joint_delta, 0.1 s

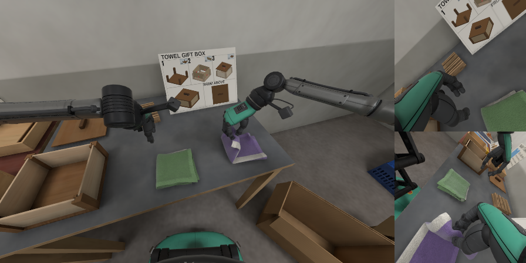R joints 91 56 -90 99 114 -66 -61, 469 -157 101, 1 -6 -100, -11 99 -6, 4, tips 15 30 125, 24 50 125, 8 50 126, -10 43 56, -22 42 50. L joints 106 54 -102 132 54 -85 95, 446 141 142, -1 0 -100, -97 -24 1, 32, tips 15 -24 124, 24 -70 126, 7 -70 125, -10 -41 66, -21 -39 60. Torso joints 237. Base. Head -3 40. Camera 142 -4 487, 67 -3 -74, -4 -100 1

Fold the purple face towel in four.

R477539500457537483407496t502518494i498494498m498492496r499500500l500500500 L499500499499499501500501t500500500i500500500m500500500l500500500 B500500500
